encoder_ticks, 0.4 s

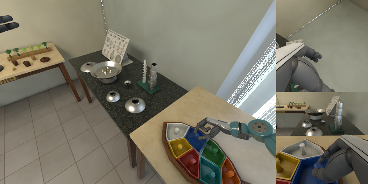R joints 30 44 -35 79 99 -56 -17, 463 -210 60, -31 56 -77, 88 48 0, 9, tips 16 30 125, 16 62 126, 7 45 63. L joints -1 43 62 131 94 -61 88, 365 400 529, 54 -83 17, -84 -53 9, 96, tips 15 12 123, 21 -106 124, 4 -106 125. Torso joints 388. Base. Camera 124 17 610, 71 15 -69, 20 -98 0
2390,2545,1645,2951,3171,1408,1860,9,16,30,125,16,62,126,7,45,63,2034,2541,2749,3536,3115,1349,3051,96,15,12,123,21,-106,124,4,-106,125,388,0,0,2048

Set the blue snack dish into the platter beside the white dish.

2399,2568,1651,2991,3169,1397,1901,29,16,13,125,15,79,126,6,43,70,2034,2541,2749,3536,3115,1349,3051,96,15,12,123,21,-106,124,4,-106,125,388,0,0,2048
